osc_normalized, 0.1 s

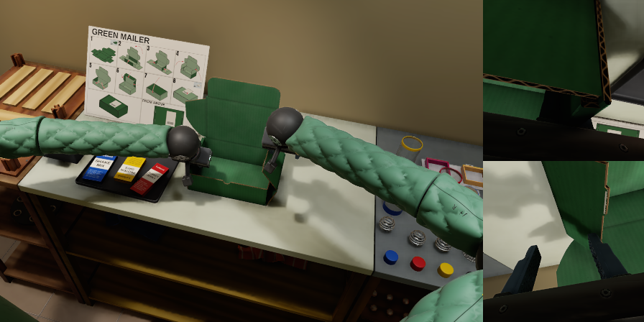R 845 -153 143, 52 2 -86, -4 100 0, 62. L 831 104 24, 51 3 -86, -5 100 0, 10. Base. Camera 45 -240 896, 68 18 -71, 29 -96 4

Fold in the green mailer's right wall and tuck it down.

[-0.003, 0.074, -0.057, 0.000, 0.000, 0.000, -0.21, 0.000, 0.000, 0.000, 0.000, 0.000, 0.000, 0.83, 0.000, 0.000, 0.000]
